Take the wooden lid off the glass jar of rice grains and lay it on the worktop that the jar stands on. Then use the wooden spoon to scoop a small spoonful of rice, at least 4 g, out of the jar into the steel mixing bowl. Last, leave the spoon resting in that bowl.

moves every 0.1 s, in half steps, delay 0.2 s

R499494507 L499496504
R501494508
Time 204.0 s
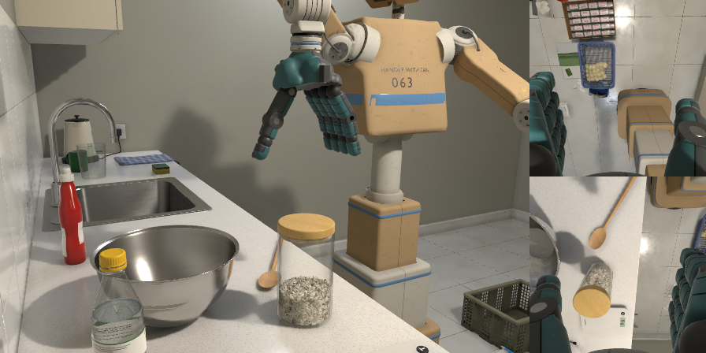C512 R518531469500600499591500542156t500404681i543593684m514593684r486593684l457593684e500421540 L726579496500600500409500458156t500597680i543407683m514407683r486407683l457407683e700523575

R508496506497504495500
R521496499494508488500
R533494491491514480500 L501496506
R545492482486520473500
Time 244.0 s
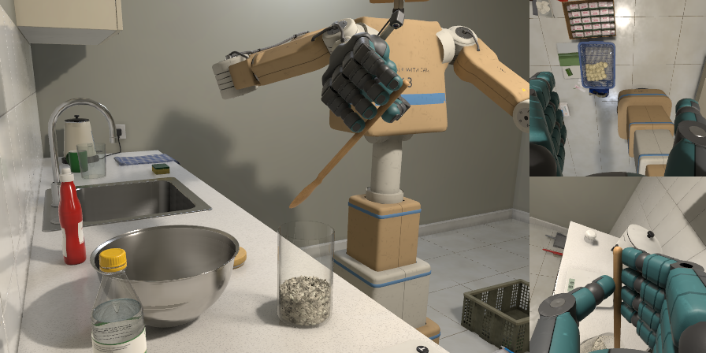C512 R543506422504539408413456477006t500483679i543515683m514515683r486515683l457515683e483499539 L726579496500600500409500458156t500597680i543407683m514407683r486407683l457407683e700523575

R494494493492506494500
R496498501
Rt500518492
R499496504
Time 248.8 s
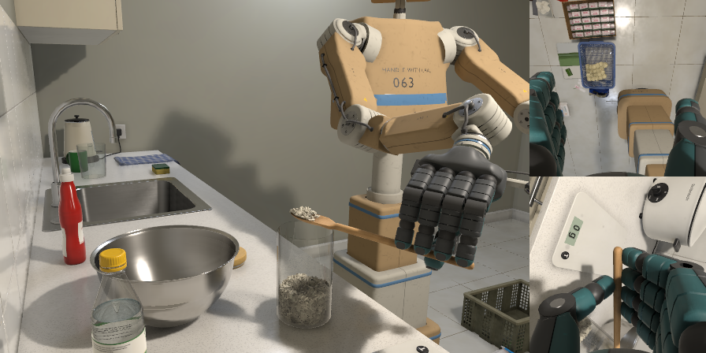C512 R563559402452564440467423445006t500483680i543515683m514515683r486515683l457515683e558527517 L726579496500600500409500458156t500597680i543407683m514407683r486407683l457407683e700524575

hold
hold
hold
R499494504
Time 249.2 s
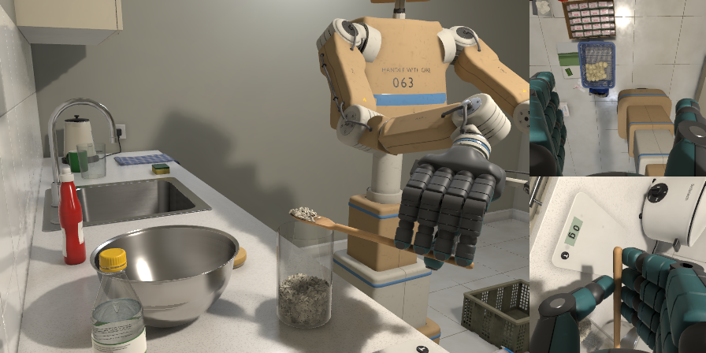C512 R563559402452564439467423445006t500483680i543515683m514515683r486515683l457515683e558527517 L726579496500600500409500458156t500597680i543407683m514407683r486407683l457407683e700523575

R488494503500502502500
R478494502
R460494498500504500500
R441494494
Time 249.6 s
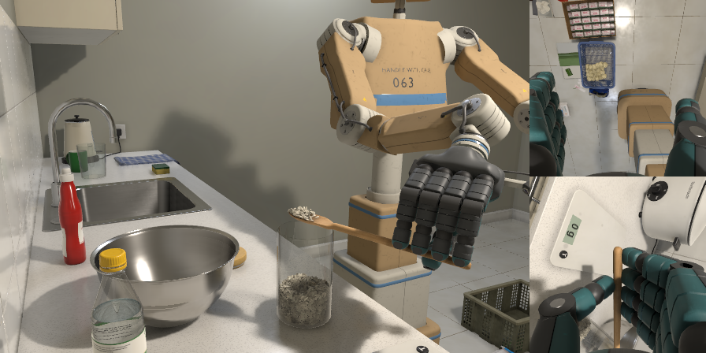C512 R561559401451564440467423445006t500483680i543515683m514515683r486515683l457515683e557527517 L726579496500600500409500458156t500597680i543407683m514407683r486407683l457407683e700523575

R426496492500506500500
R415496491500506500500
R413494489498506500500
R415492491498508499500
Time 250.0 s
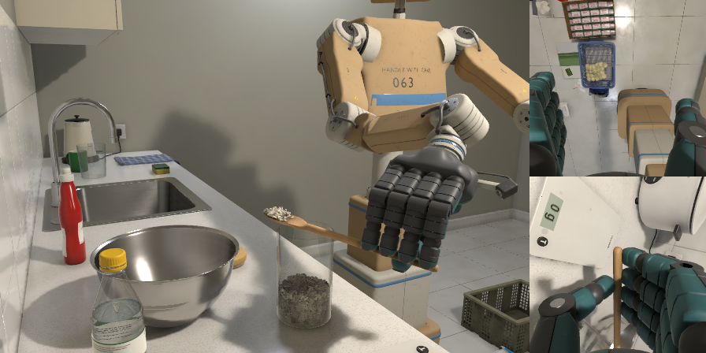C512 R545559399449564442464423447006t500483680i543515683m514515683r486515683l457515683e548525516 L726579496500600500409500458156t500597680i543407683m514407683r486407683l457407683e700523575

R418492492500508498500
R415494491500506500500
R413494491498506500500
R414494493498506500500
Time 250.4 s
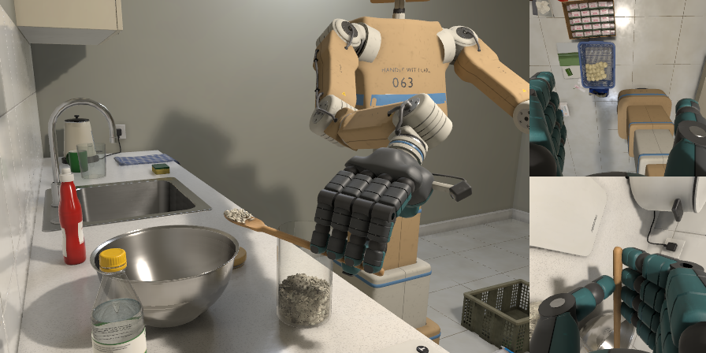C512 R526559396447564445461423449006t500483680i543515683m514515683r486515683l457515683e539521514 L726579496500600500409500458156t500597680i543407683m514407683r486407683l457407683e700523575

R416492495498508499500
R422488495495508497500
R432484501490508492500
R442480507484508487500
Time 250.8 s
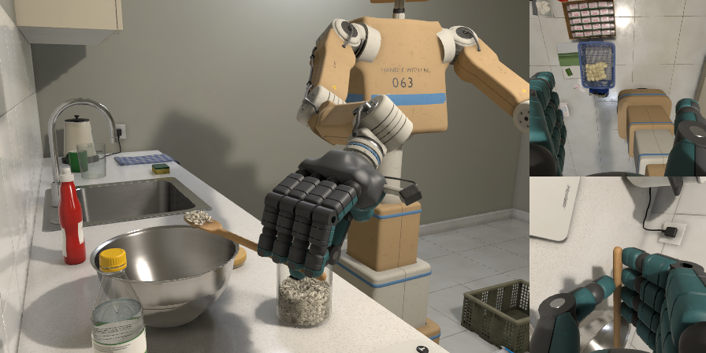C512 R507559393445564446457423453006t500483680i543515683m514515683r486515683l457515683e531516512 L726579496500600500409500458156t500597680i543407683m514407683r486407683l457407683e700523575

R450478513481508484500
R459474517477508481500
R464474520474508478500
R466474519474508478500
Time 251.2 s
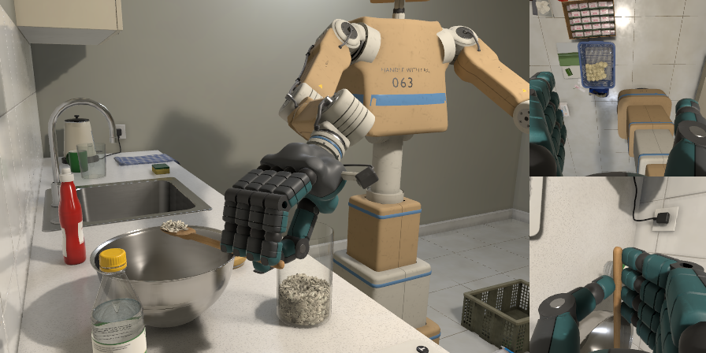C512 R496556394449562441445423467006t500483680i543515683m514515683r486515683l457515683e519516517 L726579496500600500409500458156t500597680i543407683m514407683r486407683l457407683e700523575

R464474520474508478500
R465474523474508478500
R466474529472508478500
R467476531472508478500
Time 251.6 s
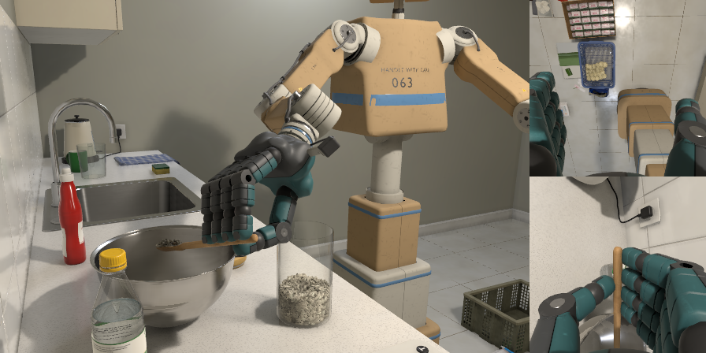C512 R488551398455558432430429486006t500483680i543515683m514515683r486515683l457515683e504516527 L726579496500600500409500458156t500597680i543407683m514407683r486407683l457407683e700523575

R465476534472506480500
R466474536470506481500
R466476538470506481500
R468476537472506480500
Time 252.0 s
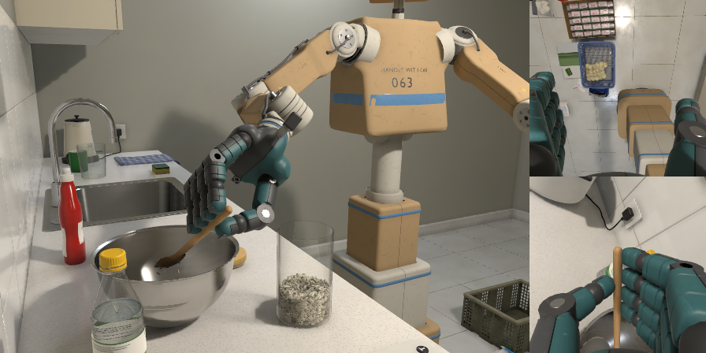C512 R480547404460548422420441505006t500483680i543515683m514515683r486515683l457515683e490513539 L726579496500600500409500458156t500597680i543407683m514407683r486407683l457407683e700523575

R469478533475506482500
R474480527478506485500
R483488521485506489500
R489496513490504494500
